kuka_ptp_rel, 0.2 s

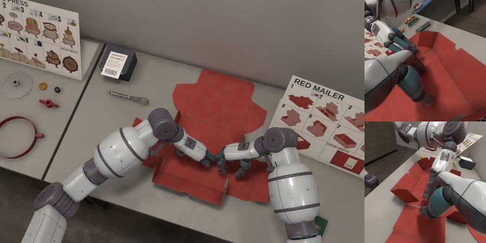R joints 74 31 -47 77 94 -92 -50, 700 -131 863, -33 1 -94, 0 100 1, 30, tips 22 33 153, 29 83 155, 6 83 155. L joints 64 23 -41 88 71 -81 -50, 707 17 822, 1 0 -100, -1 100 0, 87, tips 22 -3 153, 30 -111 154, 5 -110 154. Torso joints 472. Base. Camera 325 -127 2194, 35 16 -92, 35 -94 -3

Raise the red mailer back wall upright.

R: PTP_REL {A1 2.47, A2 -1.91, A3 -0.53, A4 -4.86, A5 -0.43, A6 -0.58, A7 -2.25}
R: GRIP(29.5)
L: PTP_REL {A1 0.01, A2 0.01, A3 0.00, A4 0.08, A5 -0.02, A6 -0.01, A7 0.06}
L: GRIP(85.8)
